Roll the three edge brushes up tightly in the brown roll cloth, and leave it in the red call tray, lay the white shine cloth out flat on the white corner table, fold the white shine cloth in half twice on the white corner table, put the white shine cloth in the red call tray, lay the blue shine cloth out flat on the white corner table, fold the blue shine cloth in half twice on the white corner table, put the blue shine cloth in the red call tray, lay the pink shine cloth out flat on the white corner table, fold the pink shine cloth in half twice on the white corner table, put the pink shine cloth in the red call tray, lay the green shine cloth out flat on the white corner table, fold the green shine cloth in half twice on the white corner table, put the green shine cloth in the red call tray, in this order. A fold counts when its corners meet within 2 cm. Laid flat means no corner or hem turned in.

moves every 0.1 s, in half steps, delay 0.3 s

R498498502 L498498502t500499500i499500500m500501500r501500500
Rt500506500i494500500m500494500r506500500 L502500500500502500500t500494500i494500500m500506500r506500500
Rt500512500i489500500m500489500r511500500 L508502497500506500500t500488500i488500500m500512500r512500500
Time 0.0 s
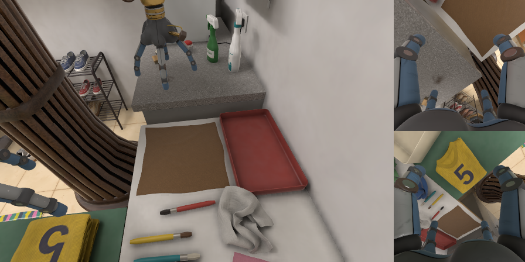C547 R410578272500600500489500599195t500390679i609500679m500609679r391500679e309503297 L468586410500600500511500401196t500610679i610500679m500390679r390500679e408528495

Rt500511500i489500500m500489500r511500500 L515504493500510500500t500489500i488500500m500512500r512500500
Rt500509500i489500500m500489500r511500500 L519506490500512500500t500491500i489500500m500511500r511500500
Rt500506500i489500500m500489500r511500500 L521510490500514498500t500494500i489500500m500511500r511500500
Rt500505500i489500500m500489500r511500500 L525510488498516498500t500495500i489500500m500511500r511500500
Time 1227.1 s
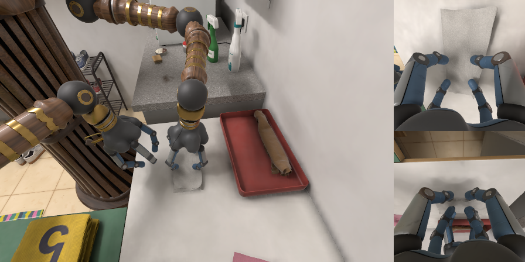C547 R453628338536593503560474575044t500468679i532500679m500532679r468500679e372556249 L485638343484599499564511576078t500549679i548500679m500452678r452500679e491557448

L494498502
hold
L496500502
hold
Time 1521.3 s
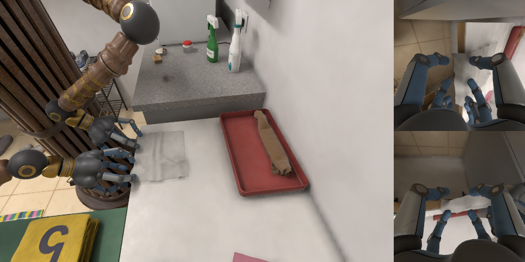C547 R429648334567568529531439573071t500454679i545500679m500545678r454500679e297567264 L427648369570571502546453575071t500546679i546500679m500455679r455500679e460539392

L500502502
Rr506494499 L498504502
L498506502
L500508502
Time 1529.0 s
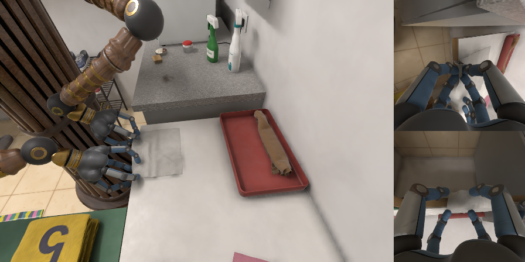C547 R434648335569571515539447575071t500454679i545500679m500545678r455500679e306571263 L428644376570571507543451576010t500516675i513500673m501486673r486501674e463537394

R508498503e512502497
R504500502500500500500e508502499 Lt500498499i497501499
R502500502
hold
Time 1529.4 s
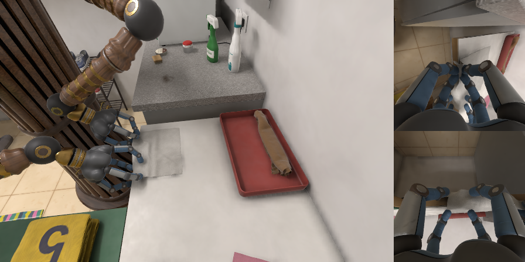C547 R436648335569571515540446575071t500454679i545500679m500545678r455500679e310571261 L428644376570571507543451576010t500516675i513499673m501487674r487501674e463537394

Lr503499499
Lm499503499
hold
Lm499504498
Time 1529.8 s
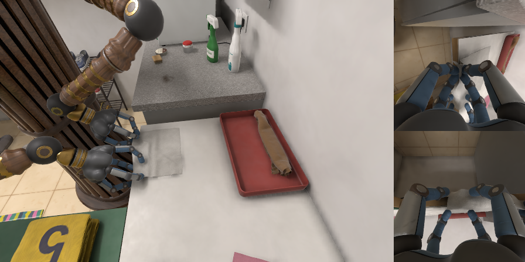C547 R437649335569571515539446575071t500454679i545500679m500545678r455500679e311572261 L428644376570571507543451576010t500516675i513499674m501487674r487501674e463537394

Lt500497499
Li497501499
Lr504499498
Li496501498
Li496501498
Lm499505498
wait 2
Lt500497499
hold
Lr504498498
Li496501498
hold
Lt500496498
hold
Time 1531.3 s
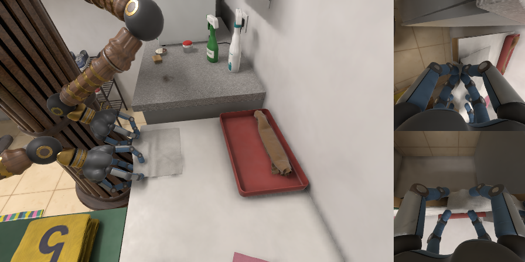C547 R437649335569571515539446575071t500454679i545500679m500545678r455500679e311572261 L428644376570571507543451576008t500515676i512499674m500487675r487502674e463537394

hold
Li495501498r505498498
Lm500505497
hold
hold
hold
hold
Lm499506497
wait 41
R492494501t500498500i503500500m500502500r498500500
R486490501
R484488501i502500500
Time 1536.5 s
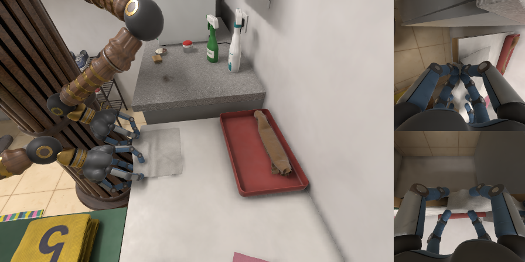C547 R437649335569571515539446575071t500454679i545500679m500545678r455500679e311572261 L428644376570571507543451576008t500515676i512498674m500487675r488503675e463537394

R488484501t500497500i503500500m500503500r497500500
R494476502498500504500t500493500i507500500m500508500r492500500
R498468502499500508500
R500460504497500514500
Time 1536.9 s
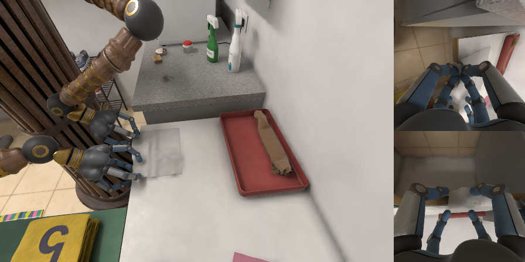C547 R434647335569571515539446575075t500452679i548500679m500547678r453500679e308569261 L428644376570571507543451576008t500515676i512498674m500487675r488503675e463537394

R502456506495500518500
R503462508496500520500
R505472508496500520500t500497500i503500500m500503500r497500500
R507482509496502520500t500491500i508500500m500508500r492500500
